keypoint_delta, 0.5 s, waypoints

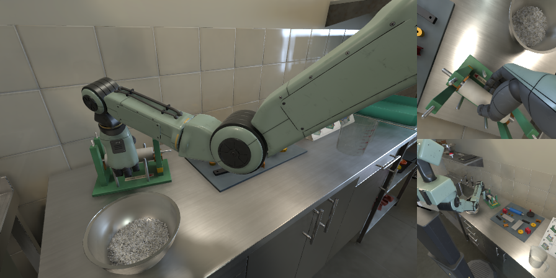R -266 353 586, -25 59 77, 19 81 -56, 39, tips 20 28 149, 27 86 150, 5 86 150, -16 84 146. Base. Camera 448, -1 45 89, 100 2 0

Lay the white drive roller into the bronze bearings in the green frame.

R500499499500497503502504498t500499500i500502500m500503500r500502500 B500500500
